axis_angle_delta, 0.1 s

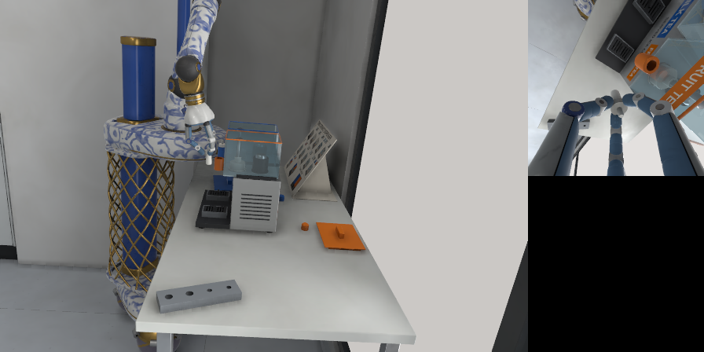R 363 -262 997, 20 15 -97, 80 54 25, 18, tips 0 -13 146, 16 10 147, -17 10 147. Base. Camera 1074 -1298 1349, -41 85 -32, 88 46 9

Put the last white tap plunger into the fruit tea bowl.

position: -1.8 4.0 1.9; rotation: 0.05 0.19 -0.98 2.5; gripper: 0.4; thumb: 0.0 0.9 -0.4; index: -2.0 -0.7 -1.0; middle: 2.0 -0.7 -1.0
base: 0.0 0.0 0.0
